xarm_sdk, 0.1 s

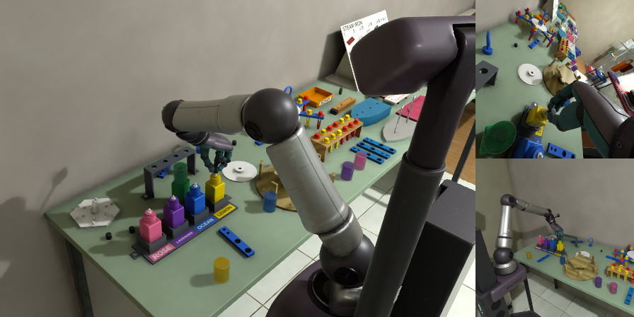R 533 -89 143, -4 -4 -100, -17 -98 5, 5, tips 15 36 124, 24 54 125, 6 57 125, -10 42 58, -22 41 53. Base. Camera -188 667 880, 53 -63 -56, -74 -67 5
arm.set_servo_cartesian([532.7, -88.5, 143.5, 177.4, 1.7, -10.0])
arm.set_gripper_position(45)
arm.move_thumb(15.2, 35.8, 123.9)
arm.move_index(23.8, 54.3, 125.1)
arm.move_middle(6.0, 57.4, 125.0)
arm.move_ring(-10.2, 41.9, 58.2)
arm.move_little(-21.8, 41.3, 52.7)
base.move(0.0, 0.0, 0.0)

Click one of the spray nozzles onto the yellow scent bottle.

arm.set_servo_cartesian([532.9, -88.3, 139.4, 177.4, 1.8, -10.0])
arm.set_gripper_position(0)
arm.move_thumb(18.0, 60.8, 113.2)
arm.move_index(20.7, 42.9, 120.3)
arm.move_middle(5.3, 44.0, 118.3)
arm.move_ring(-10.2, 42.8, 56.8)
arm.move_little(-21.4, 41.5, 52.5)
